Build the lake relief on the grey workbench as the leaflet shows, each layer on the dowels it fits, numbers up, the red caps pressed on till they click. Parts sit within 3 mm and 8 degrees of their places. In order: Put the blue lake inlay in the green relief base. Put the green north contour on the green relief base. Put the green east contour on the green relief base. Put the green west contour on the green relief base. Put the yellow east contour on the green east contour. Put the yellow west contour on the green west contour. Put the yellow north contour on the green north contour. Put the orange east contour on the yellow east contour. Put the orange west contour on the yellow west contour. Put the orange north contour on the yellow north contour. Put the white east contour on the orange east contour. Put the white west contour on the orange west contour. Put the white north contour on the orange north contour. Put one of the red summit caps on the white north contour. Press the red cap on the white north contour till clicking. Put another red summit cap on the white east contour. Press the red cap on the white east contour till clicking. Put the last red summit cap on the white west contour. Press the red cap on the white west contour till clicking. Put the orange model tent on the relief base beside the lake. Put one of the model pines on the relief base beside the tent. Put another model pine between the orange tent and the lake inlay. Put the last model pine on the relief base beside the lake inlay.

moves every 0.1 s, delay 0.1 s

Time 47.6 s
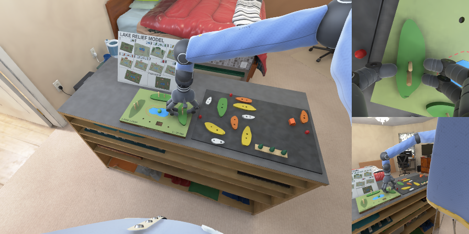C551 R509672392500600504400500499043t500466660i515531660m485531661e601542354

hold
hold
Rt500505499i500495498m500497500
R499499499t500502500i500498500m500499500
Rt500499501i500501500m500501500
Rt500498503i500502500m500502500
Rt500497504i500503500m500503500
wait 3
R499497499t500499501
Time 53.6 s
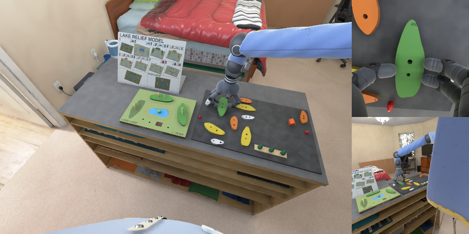C552 R566673407500600500404500529044t500464659i515531660m485531660e634542337

R470458498e484479508
R458466498499501500500e476484513
R448476498499501500500e467481517
R446486498500502500500e458479520
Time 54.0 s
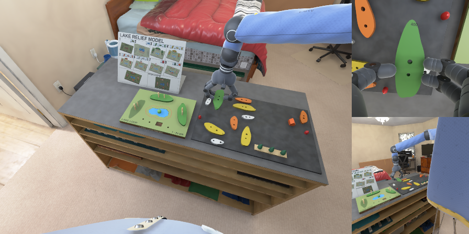C551 R554658407500600501405500530044t500464659i515531660m485531660e629533339

R444492498e458488520
R444496497500501500500e461501519
R444498497499501500500e459507519
R443499497500502500500e460507517
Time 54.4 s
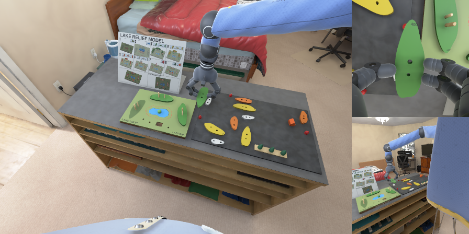C551 R532654407500600500405500532044t500464659i515531660m485531660e613528347

R442499497e458507516
R443499497500501501500e457508515
R443499497500501501500e455508514
R443498498e451496511
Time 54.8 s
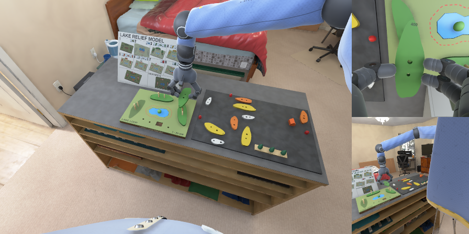C552 R508654406500600500406500534044t500464659i515531660m485531660e594530354

R443499497500501500500e445490509
R443498497500502500500e448495507
R443499497e452504506
R444499497501501501500e452508505
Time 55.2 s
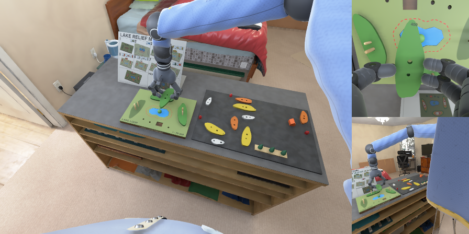C552 R484654406500600499407501536044t500464659i515531660m485531660e573527358

R444500497501501500500
R444502497501502500500
R445504497
R451507498500501501500
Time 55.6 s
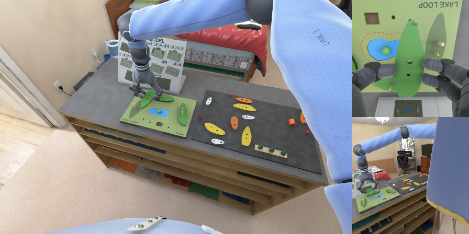C552 R461655405500600500407501538044t500464659i515531660m485531660e552531360

R467510498e467511498
R484511498e482509499
R495506499
hold
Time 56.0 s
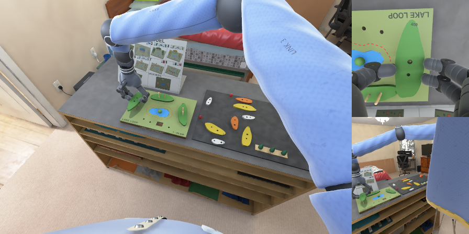C552 R447659405500600499408501538044t500464659i515531660m485531660e538535359

hold
R501498499501501500500
hold
hold
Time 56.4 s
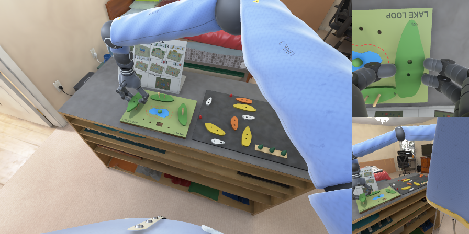C552 R446660405500600500408500539044t500464659i515531660m485531660e538536359

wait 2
R501499498
hold
R501499499t500505498i500495497
hold
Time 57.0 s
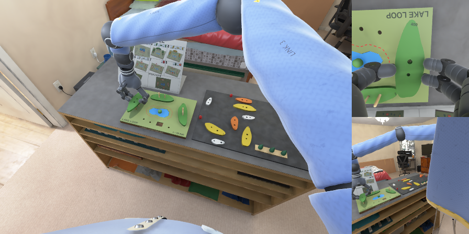C552 R447660405500600500408500539044t500464659i515531660m485531660e538536359

hold
hold
R499500499500499500500
R499502498500499501500
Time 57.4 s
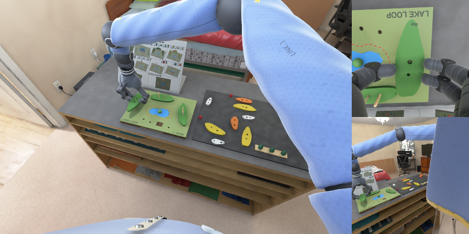C552 R447660405500600500408500539044t500464659i515531660m485531660e538536359

R499503498
R500504499
R500505499
R500505499
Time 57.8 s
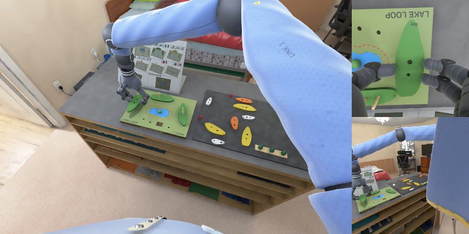C552 R446661405499600500408499539044t500464659i515531660m485531660e538537359

R500506499
R500506499
R500508499
R500511499
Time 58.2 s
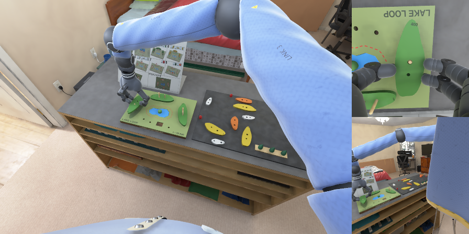C552 R446664405499600500408499539044t500464659i515531659m485531660e538539360

R500514499
R500514499
R500511499
R500507499
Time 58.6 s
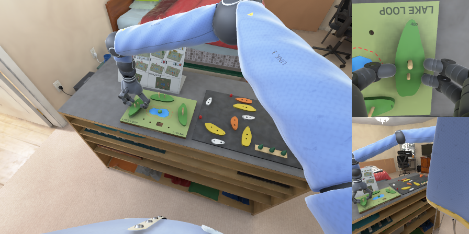C551 R446670405499600500408499539044t500464659i515531659m485531660e537543360

hold
hold
hold
R500499499t500503499i500497499m500498499
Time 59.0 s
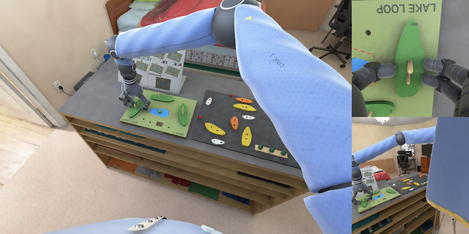C552 R446672405499600500408499539044t500464659i515531659m485531660e537545360

Rt500501500i500500501m500499500
Rt500499502i500502500m500502500
Rt500498504i500503500m500503500
Rt500498503
hold
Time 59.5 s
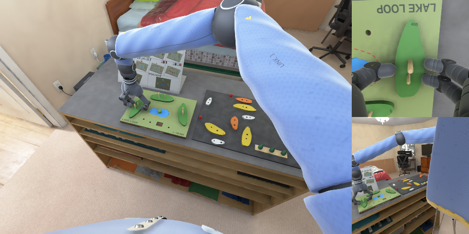C551 R446672405499600500408499539046t500463661i515532660m485532660e537545360

hold
hold
R500493499t500500499
R500483499
R509473499500502500500i500502503m500503503e510482500
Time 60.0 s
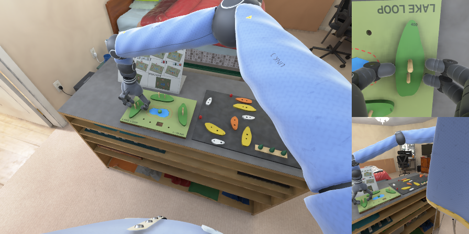C552 R446671405499600500408499539049t500462662i515534660m485534660e537544360

R525468499500507500500
R541472499500512500500m500502502
R551481500499514500500
R556490500499515500500e554496500
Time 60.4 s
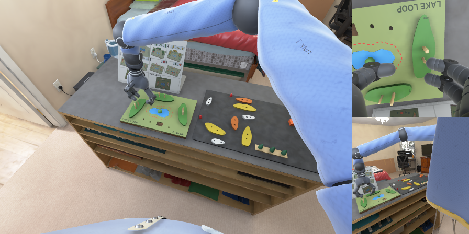C551 R458659405499600501413498549051t500462661i515536663m485536663e549536360

R557496500499515500500e554497498
R556497500499515500500
R556498500499515499500
R556499500499515499500
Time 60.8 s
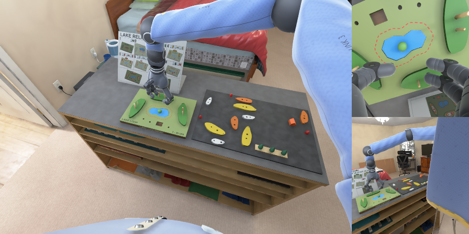C552 R482657405498600501426498567051t500462661i515536663m485536663e572534359

R556499500500514499500e543492491
R557499501500515499500e539482489
R555498501500515500500e542487487
R555499500499515500500e545498486
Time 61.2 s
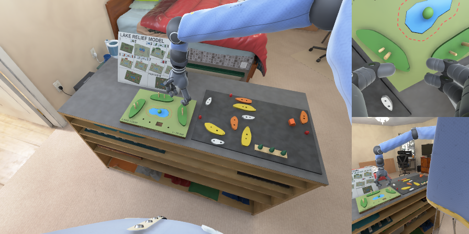C552 R506658405499600501443499582051t500462661i515536663m485536663e591531355

R556499500499515499500e545503485
R556498501499515499500e543504484
R555499500500515499500e541504483
R555499500500515499500e539502482
